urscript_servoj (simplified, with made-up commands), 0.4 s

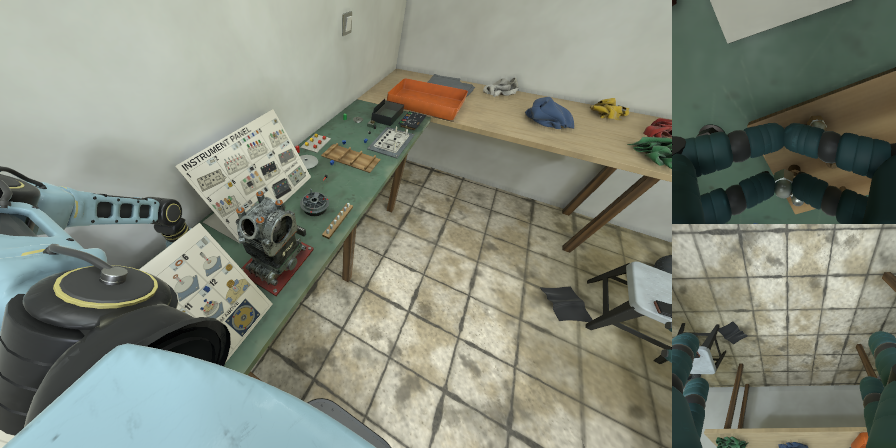R joints -13 92 31 128 90 -87 -51, 419 -340 1138, 34 0 -94, 0 100 0, 112, tips 19 -66 131, 19 66 131, -19 66 131, -19 -66 131. L joints 45 96 -95 82 107 -42 -40, 255 615 816, 1 -1 -100, -95 30 -1, 0, tips 18 6 108, 19 -6 108, -19 -12 109, -19 12 109. Torso joints 768. Base. Head 31 49. Camera 119 42 1465, 56 34 -75, 52 -85 0
right: servoj([-0.2323, 1.5986, 0.5405, 2.2352, 1.5673, -1.5245, -0.8896])
right: rq_move(0)
right: set_thumb([0.019, -0.066, 0.131])
right: set_index([0.019, 0.066, 0.131])
right: set_middle([-0.019, 0.066, 0.131])
right: set_ring([-0.019, -0.066, 0.131])
left: servoj([0.7893, 1.6817, -1.6524, 1.4235, 1.8638, -0.7401, -0.7011])
left: rq_move(255)
left: set_thumb([0.018, 0.006, 0.108])
left: set_index([0.019, -0.006, 0.108])
left: set_middle([-0.019, -0.012, 0.109])
left: set_ring([-0.019, 0.012, 0.109])
set_torso([0.768])
set_base([0.000, 0.000, 0.0000])
set_head([0.5483, 0.8502])

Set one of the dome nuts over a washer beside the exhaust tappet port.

right: servoj([-0.2329, 1.5992, 0.5401, 2.2342, 1.5676, -1.5234, -0.8903])
left: servoj([0.8779, 1.8578, -1.4296, 1.5868, 1.8154, -1.0618, -0.8536])
left: set_thumb([0.019, 0.007, 0.107])
left: set_index([0.019, -0.005, 0.107])
left: set_middle([-0.019, -0.009, 0.107])
left: set_ring([-0.019, 0.009, 0.108])
